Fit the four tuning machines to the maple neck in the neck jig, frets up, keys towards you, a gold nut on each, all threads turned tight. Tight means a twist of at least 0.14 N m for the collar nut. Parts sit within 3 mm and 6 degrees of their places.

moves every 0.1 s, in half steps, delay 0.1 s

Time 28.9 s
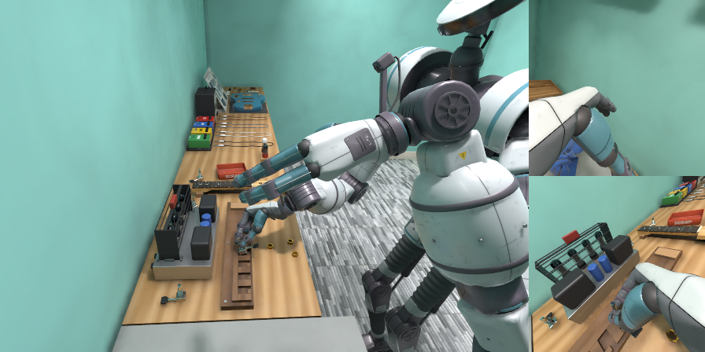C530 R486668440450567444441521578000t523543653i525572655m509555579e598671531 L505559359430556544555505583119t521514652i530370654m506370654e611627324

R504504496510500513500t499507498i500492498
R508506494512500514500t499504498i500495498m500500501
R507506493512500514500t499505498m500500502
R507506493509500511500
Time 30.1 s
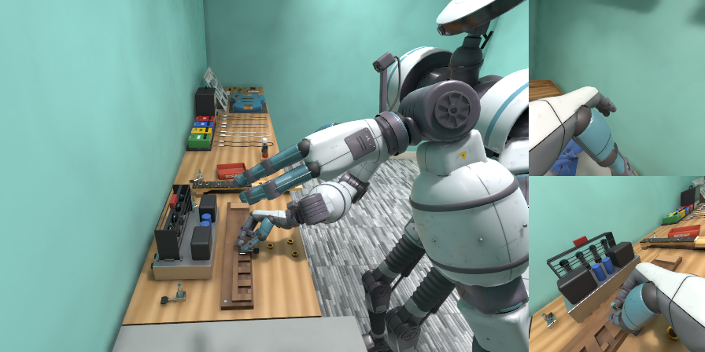C530 R488670438440565453439502580000t522543653i524572655m509555581e600671532 L505559359430556543555505583119t521514652i530370654m506370654e611627323

hold
hold
hold
R500500500
hold
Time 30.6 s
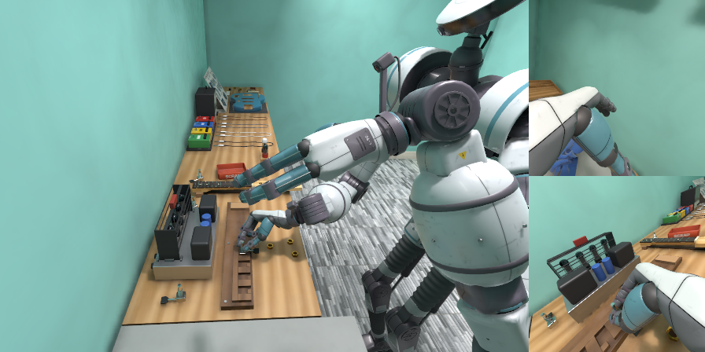C530 R488670438440565453439502580000t522543653i525572655m509555579e600671532 L505559359430556544555505583119t521514652i530370654m506370654e611627323

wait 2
R500502500500498500500i501491497
R500504500t500504499i500496499
Rt500499500i500501500
R500504500500502500500
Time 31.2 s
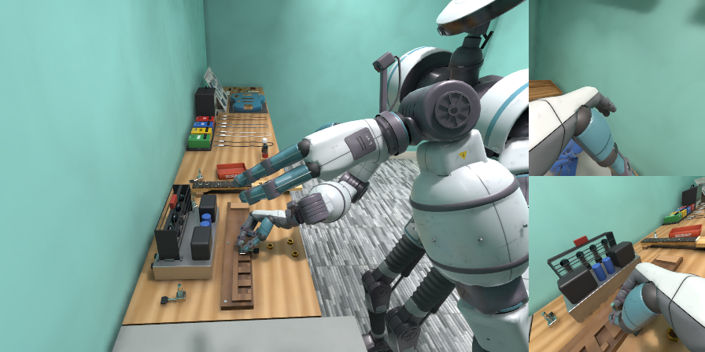C530 R488670438441565452439502579001t522543653i524572655m509555579e600671533 L505559359430556543555505583119t521514652i530370654m506370654e611627323

R500502500500500500500t500499500
R500500500500498500500t500499500i500501500
R501494501t500498500i500502500
R503490503t500494500i499507500m500500502
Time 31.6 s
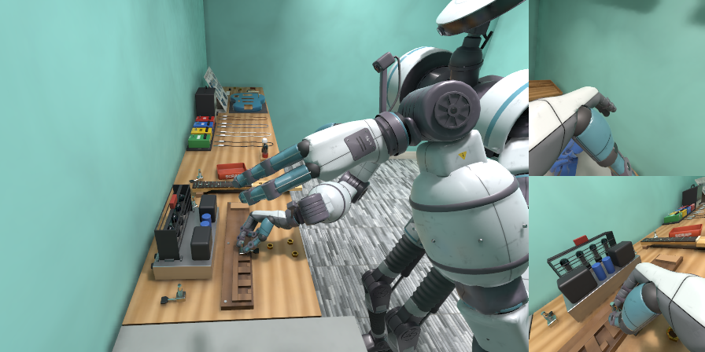C530 R488671438441565452438502579003t522541653i525574655m509555579e600671533 L505559359430556544555505583119t521514652i530370654m506370654e611627323

R506480506t500491500i499509499m500499506
R510472507i498508499m500499505
R513462510i499505500m500499509e494498509
R513458510t499499500e492496509
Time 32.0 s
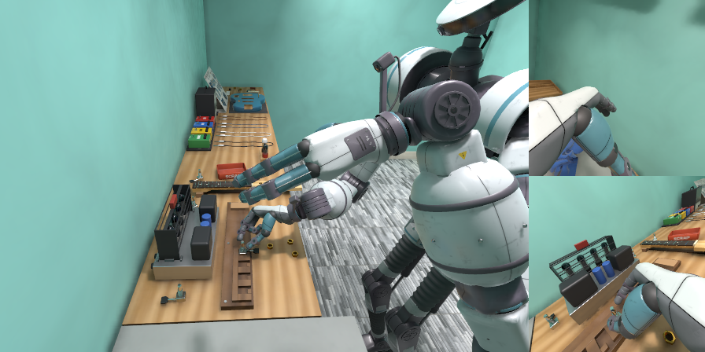C530 R490666439441565452438502579016t522532653i523583654m509554585e601671533 L505559359430556544555505583119t521514652i530370654m506370654e611627323

R507462507m500500506
R503472503
R500486500m500501502
hold
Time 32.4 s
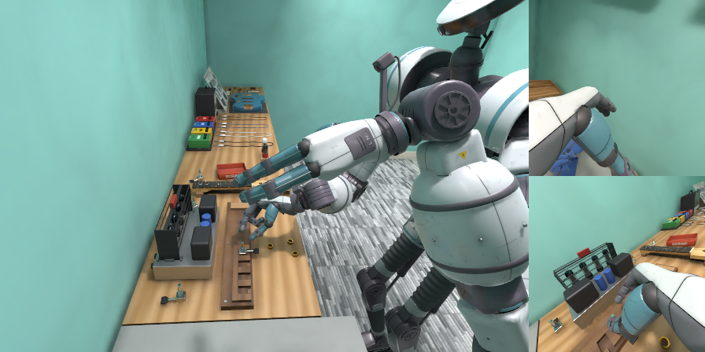C530 R492658441441565452438502579017t521532653i523585655m509554592e599671534 L505559359430556544555505583119t521514652i530370654m506370654e611627323

hold
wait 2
B500503500
B501507500
B502513500
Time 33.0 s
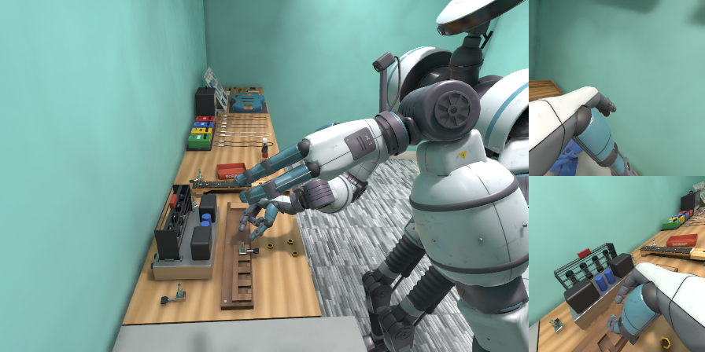C530 R491658441441565452438502579017t521532653i523585655m509555592e599671533 L505559359430556543555505583119t521514652i530370654m506370654e611627323

R501500496 B502518500
B503523500
B504527500
B504531500
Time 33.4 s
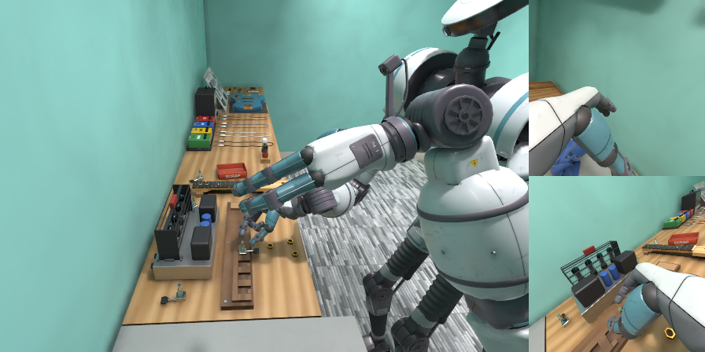C530 R492658433441565452438502579017t521532653i523585655m509555592e599671526 L505559352430556543555505583119t521514652i530370654m506370654e611627316

B504533500
B504535499
B505536499
B505537500
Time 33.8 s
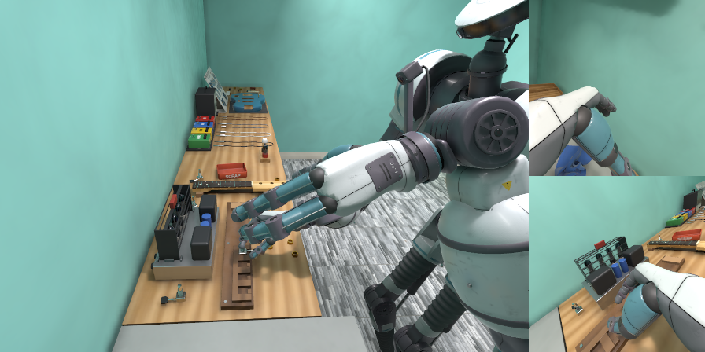C530 R493658419441565452438502579017t521532653i523585655m509555592e600671511 L506559337430556543555505583119t521514652i530370654m506370654e612627302

B504536500
B504535500
B504533500
B504530500
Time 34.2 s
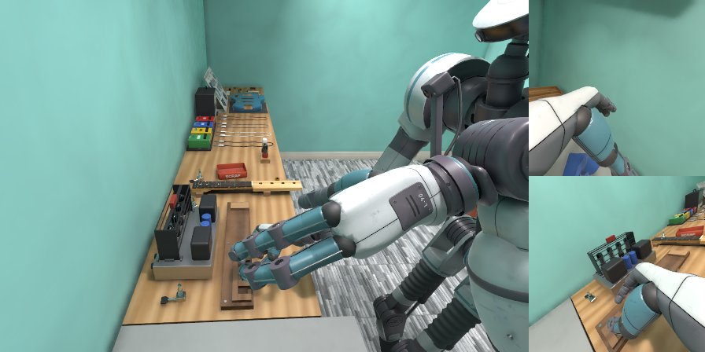C530 R494658403441565452439502579017t521532653i523585655m509555592e602671496 L507559321430556544555505583119t521514652i530370654m506370654e613627286

B504527500
B503523500
B502518500
B502513500
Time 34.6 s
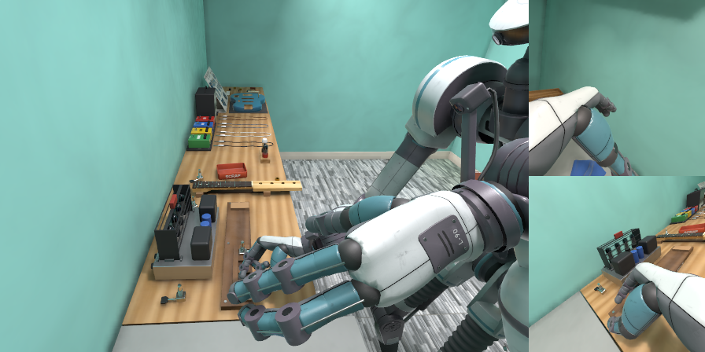C530 R495658391441565452439502579017t521532653i523585655m509555592e602671484 L508559309430556544555505583119t521514652i530370654m506370654e614627274

B501508500
hold
hold
hold
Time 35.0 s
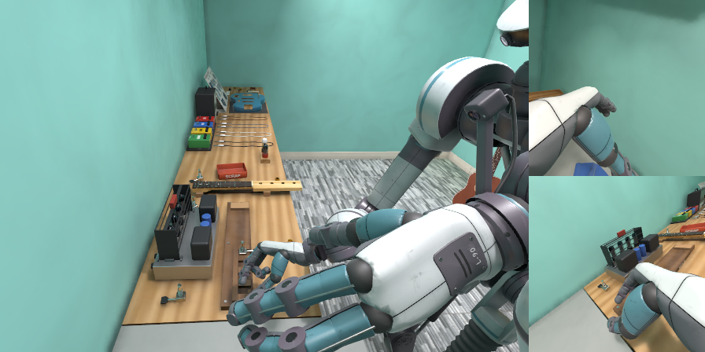C530 R495658387441565452439502579017t521532653i523585655m509555592e603671480 L508559305430556544555505583119t521514652i530370654m506370654e614627270

hold
hold
R499500499500502500500
R490500502503508497500
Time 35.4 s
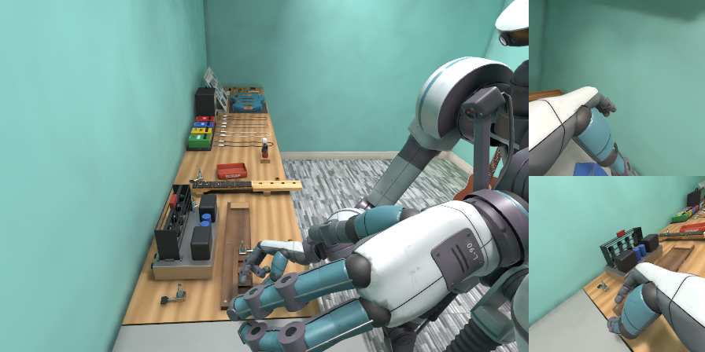C530 R495658388441565452439502579017t521532653i523585655m509555592e603671480 L508559306430556544555505583119t521514652i530370654m506370654e614627270

R479498502507516493500
R470498502508524489500
R466498501510530487500
R463500501508532486500e456488422
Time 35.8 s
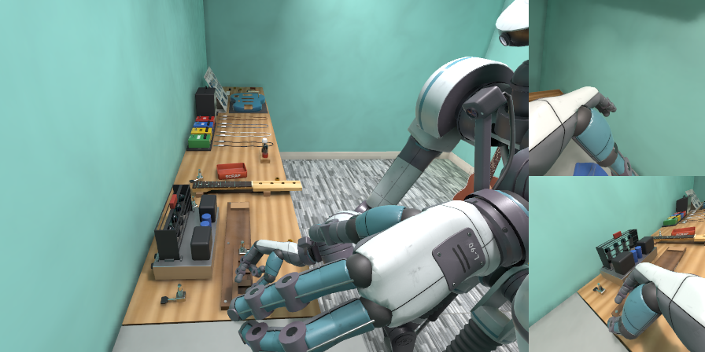C530 R491658389439569461448502585017t521532653i523585655m509555592e599671471 L508559306430556544555505583119t521514652i530370654m506370654e614627270

R462498502508532486500
R462496505510532484500
R462498505508532483500
R460498504505532483500
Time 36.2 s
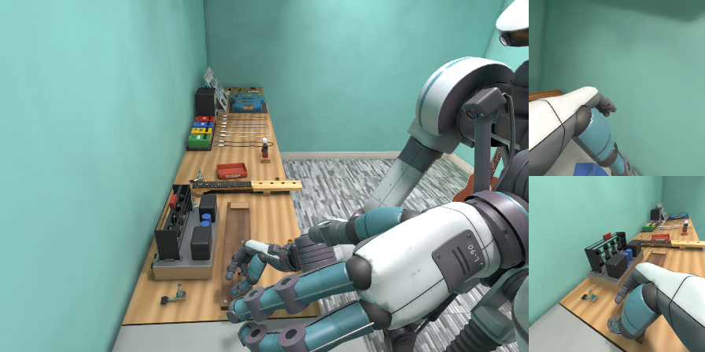C530 R483658390440578480469501595017t521532653i523585655m509555592e590668455 L508559306430556544555505583119t521514652i530370654m506370654e614627270

R460498504504532484500
R459496505504532484500e470468413
R459498505503530483500e491468391
R463506503503530483500e498464387
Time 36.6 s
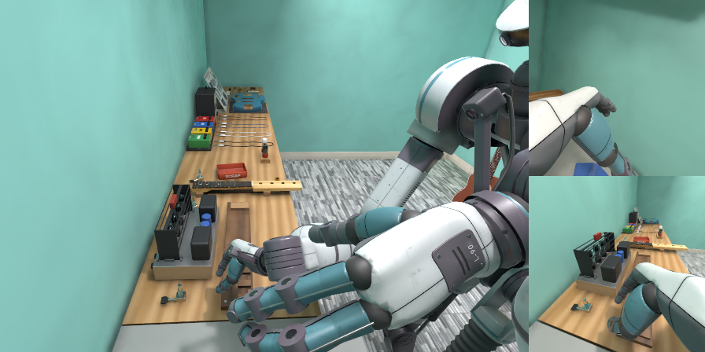C530 R475658392447585495493501600017t521532653i523585655m509555592e582661438 L508559306430556543555505583119t521514652i530370654m506370654e614627270

R466516503503528486500e493462404
R476534502501520490500e491474449
R486544503501512496500e491490492
R494532506e494500509
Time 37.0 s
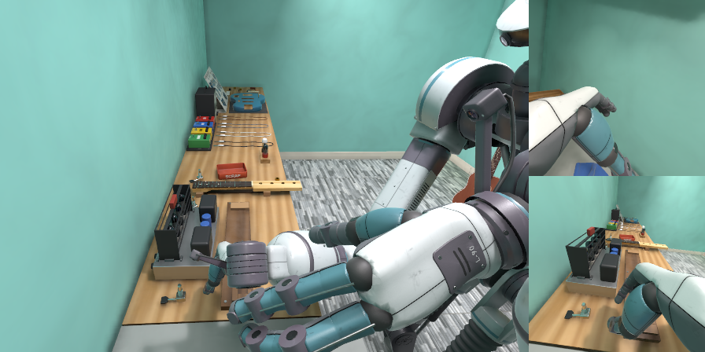C530 R468662392458590505512500599017t521532653i523585655m509555592e580654419 L508559305430556544555505583119t521514652i530370654m506370654e614627270

hold
R500500500
hold
hold
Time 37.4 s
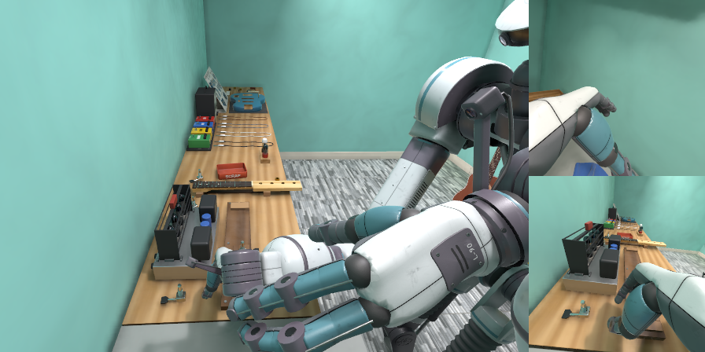C530 R468666393458591506514500599017t521532653i523585655m509555592e579654420 L508559306430556544555505583119t521514652i530370654m506370654e614627270

hold
R499500501
hold
hold
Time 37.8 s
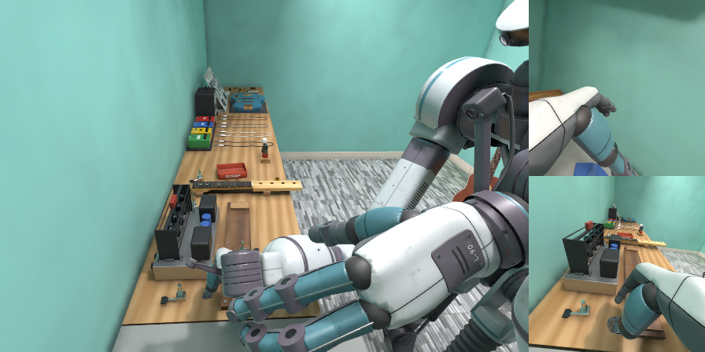C530 R468666393458591506514500599017t521532653i523585655m509555592e579654420 L508559306430556544555505583119t521514652i530370654m506370654e614627270

hold
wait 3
R480508503e479494513
R459516508499500499500e458486526
R442524511e441476535
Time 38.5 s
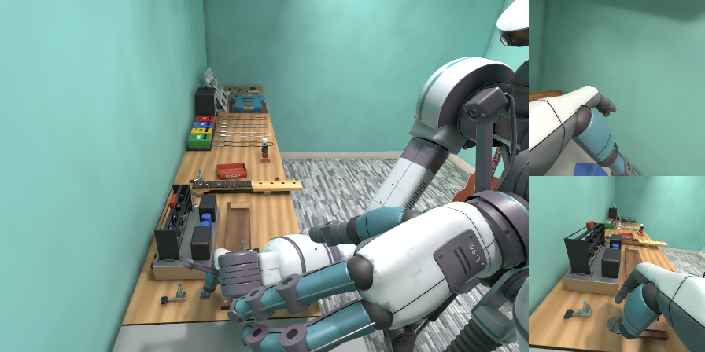C530 R465667393458590506514500599017t521532653i523585655m509555592e578654421 L509559306430556544555505583119t521514652i530370654m506370654e614627270

R435526512497500500500e437470539
R439524511e441468535
R448520508e448470528
R459516505e458474523
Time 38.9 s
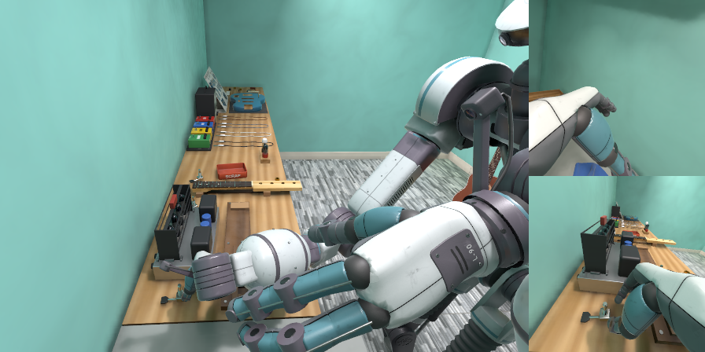C530 R452672396458591506514500599017t521532653i523585655m509555592e565647428 L508559306430556544555505583119t521514652i530370654m506370654e614627270

R469512503e466478520
R483506503e480488514
hold
hold
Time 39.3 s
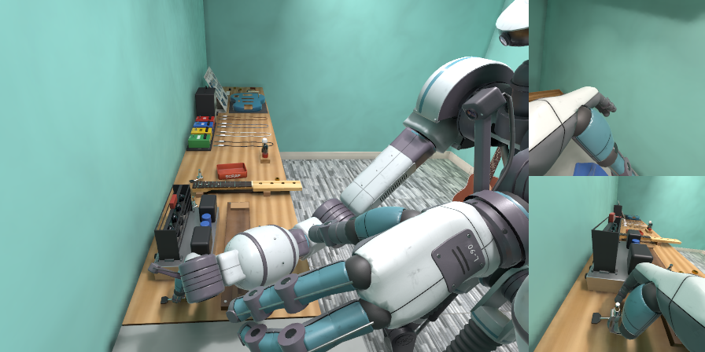C530 R446675397458591506514501599017t521532653i523585655m509555592e557642432 L508559306430556544555505583119t521514652i530370654m506370654e614627270

hold
hold
hold
Rt500503500i500496500
Rt500505500i500494500
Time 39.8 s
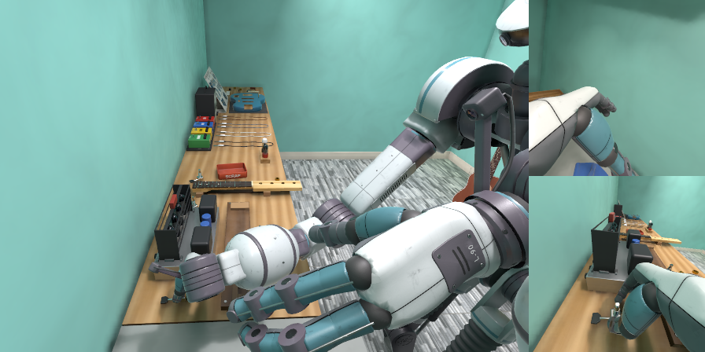C530 R446674397458591505514501599017t521532653i523585655m509555592e558643432 L508559306430556544555505583119t521514652i530370654m506370654e614627270

Ri500494500
Rt500504500i501494500
Rt500504500i501494500
Rt500504500i501494500
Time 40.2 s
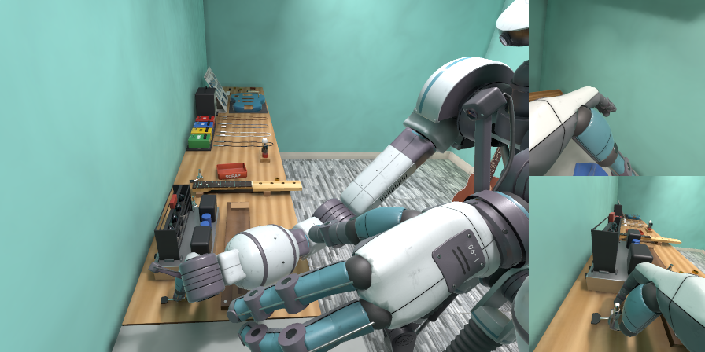C530 R447674397458591505514501599008t521538653i524577655m509555592e558643432 L508559306430556544555505583119t521514652i530370654m506370654e614627270

Rt500504500i501494500
Rt500504500i501494500
Rt500502500i500499500
Rt500503499i500496498
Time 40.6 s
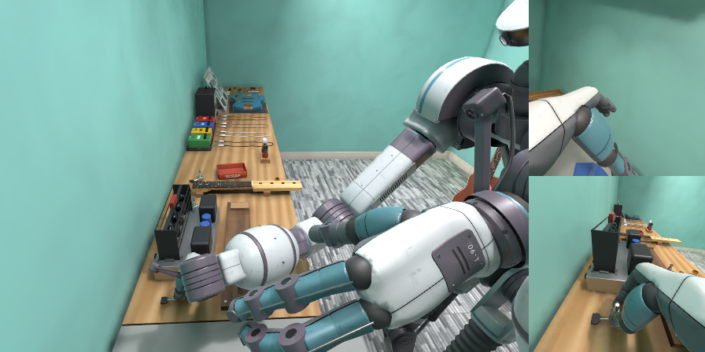C530 R447674397458591505514501599002t521541654i525572656m509555592e558643432 L508559306430556544555505583119t521514652i530370654m506370654e614627270

Rt501507498i501492497m500500496
Rt501510497i502489496
R500488500m500500496
R500468500t501510497i502489497m500500496e482488516
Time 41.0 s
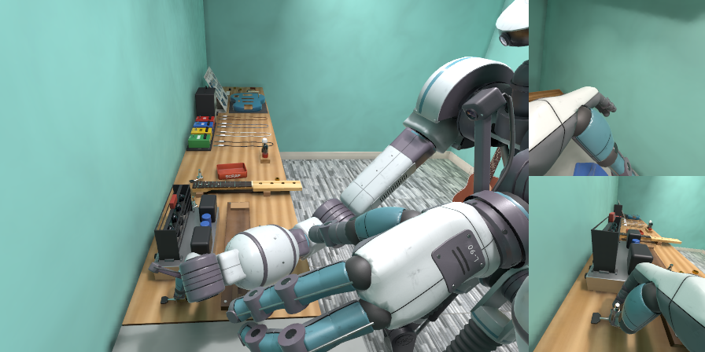C530 R447674397458591505514501599000t521542653i525570655m509555589e558643432 L508559306430556544555505583119t521514652i530370654m506370654e614627270

R500446500m500500496e476484519
R503428500500496500500m500500496e501496487
R523424500499488499500e538524470
R551422502500474500500m500500496e559548485
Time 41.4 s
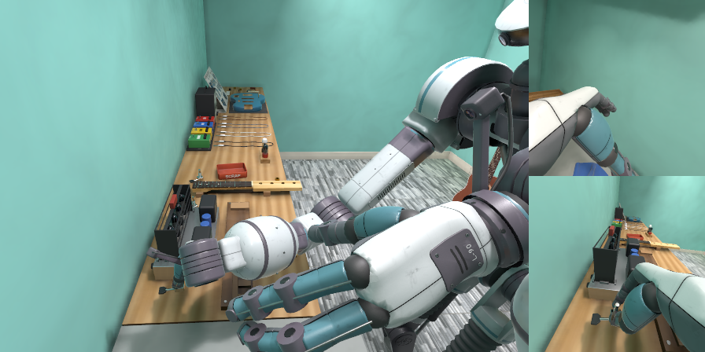C530 R447662397458591504512501599000t521542653i525570655m509555584e556641433 L508559306430556544555505583119t521514652i530370654m506370654e614627270

R574440510499462501500e564566534
R589470514497454503500m500500496e565570577
R595494514499448501500e568568596
R595502511497446500500e571560596
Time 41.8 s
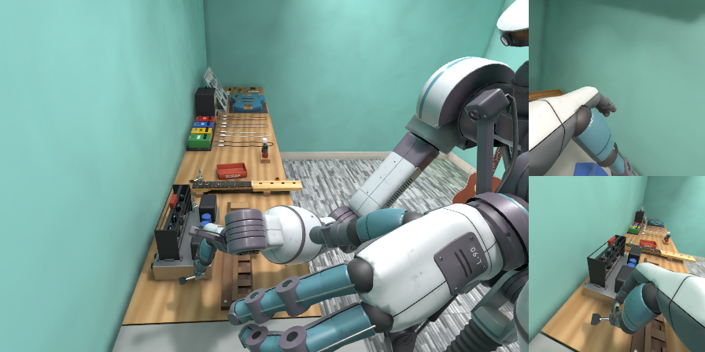C530 R464652398458590490482503598000t521542653i525570655m509555580e569654439 L509559306430556544556505583119t521514652i530370654m506370654e614627270

R591502510496446499500e568550594
R586500508496446499500e564540592
R581502508496444499500e558532592
R575502509496444499500e554524591
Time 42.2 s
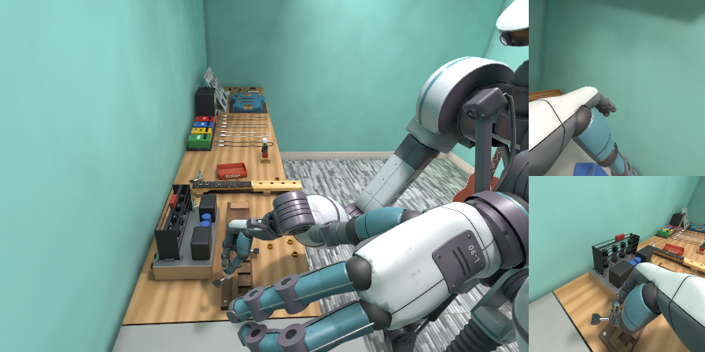C530 R483652399465590472446505584000t521542653i525570655m509555579e583664459 L508559306430556544555505583119t521514652i530370654m506370654e614627270

R569500509496444499500e547514590
R564500506496446499500e540506588
R557502505496446496500e533498587
R548500505496444496500e524492584
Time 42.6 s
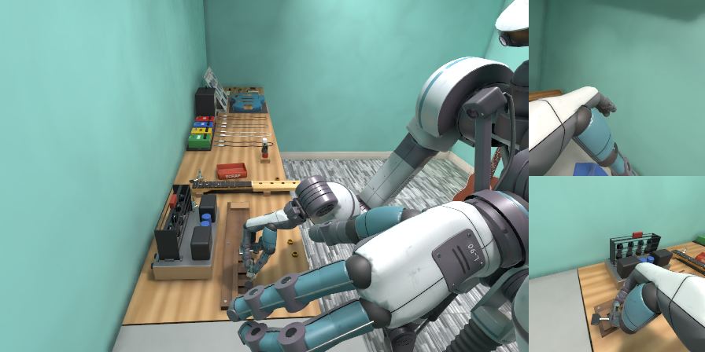C530 R498652400480589460417506556000t521542653i525570655m509555579e593668478 L508559306430556544555505583119t521514652i530370654m506370654e614627270

R540498505494444497500e516486582
R531502505496446496500e507482579
R523500502496446496500e494476572
R516500501496444496500
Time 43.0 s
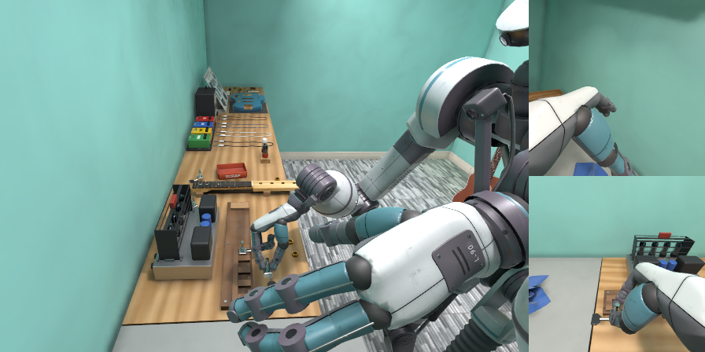C530 R506652401499589454402509519000t521542653i525570655m509555579e596665495 L508559306430556544555505583119t521514652i530370654m506370654e614627270

R508504500496444496500
R499500499496446496500
R490500499497446494500
R486500497497446494500
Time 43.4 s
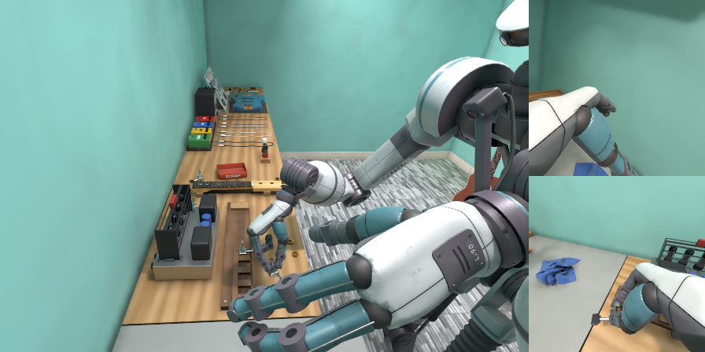C530 R509652400520588457403511479000t521542653i525570655m509555579e591659507 L508559306430556544555505583119t521514652i530370654m506370654e614627270

R479500496499446496500
R470500496499446496500
R465498494499446496500
R462500494499446496500t502510497m500501500
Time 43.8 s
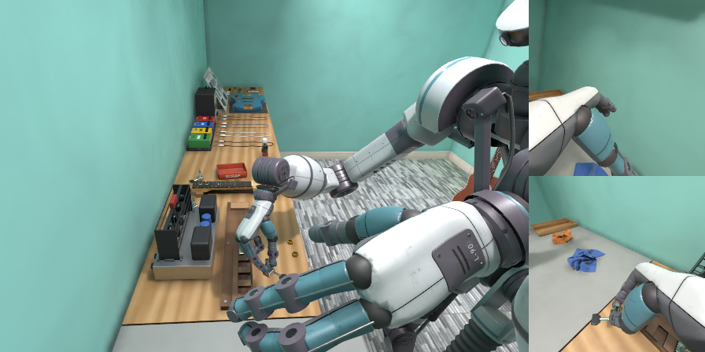C530 R504652400538587468419514443000t521542653i525570655m509555579e579651509 L508559306430556543555505583119t521514652i530370654m506370654e614627270

R457500492499446496500
R453500491500446494500
R450500491501448496500
R450500491503448497500
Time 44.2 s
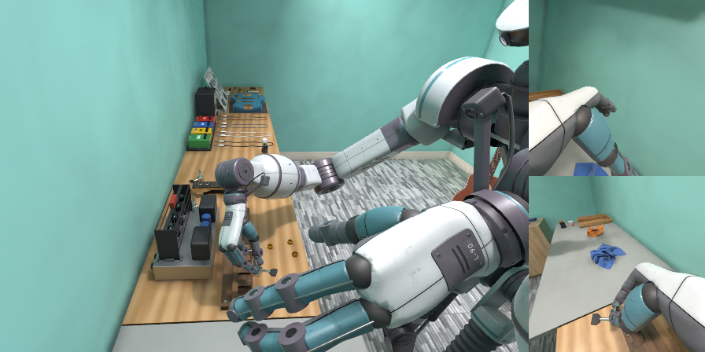C530 R496652399550586487449516415000t522542653i525570655m509556579e562642502 L508559306430556543555505583119t521514652i530370654m506370654e614627270

R457512492501454499500
R467530494501466499500
R480548498501480499500
R491552497501490501500
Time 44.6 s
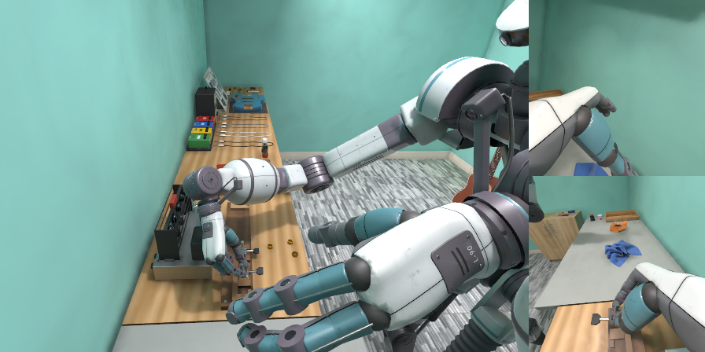C530 R488657398553584503477518404000t522542653i525570655m509556579e549634490 L508559306430556544555505583119t521514652i530370654m506370654e614627270

R499542501
hold
R500502500
hold
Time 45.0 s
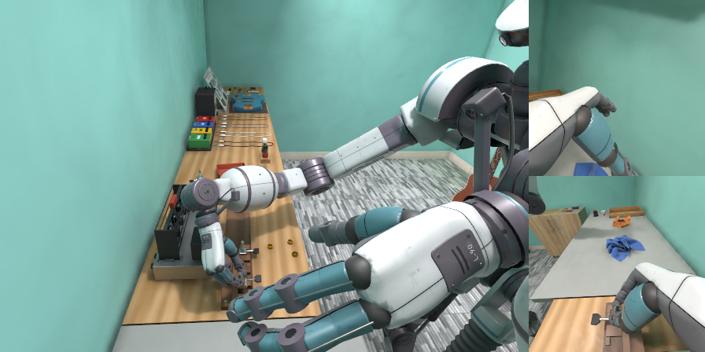C530 R487664399553585505480518404000t522542653i525570655m509556579e549635488 L508559306430556544555505583119t521514652i530370654m506370654e614627270

hold
hold
R500500500
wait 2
R500502500499500499500
R501506501496500499500
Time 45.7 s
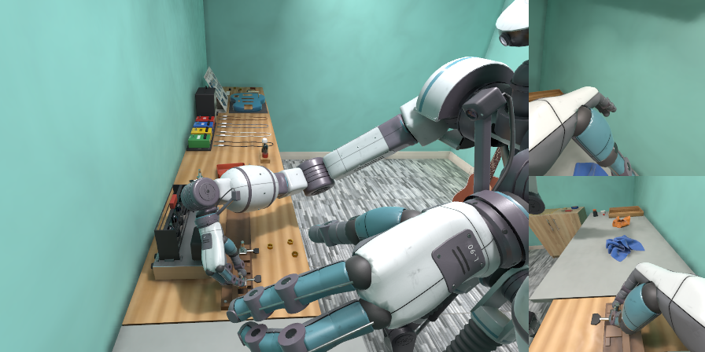C530 R487664398553585505480518404000t522542653i525570655m509556579e549635488 L508559306430556544555505583119t521514652i530370654m506370654e614627270

R503510503496500499500
R503512503497500497500
R501510501
R500508500
